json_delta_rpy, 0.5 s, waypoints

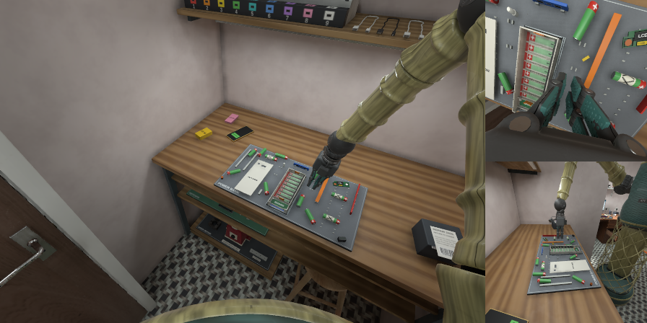R 728 -344 91, 11 16 -98, -56 -81 -19, 12. Base. Camera 132 -6 796, 72 -5 -69, -7 -100 0

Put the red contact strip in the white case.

{"arm": {"position": {"x": -43.0, "y": -178.1, "z": -20.2}, "rotation": {"roll": -8.7, "pitch": 6.4, "yaw": -0.9}, "grip": 0.17}}
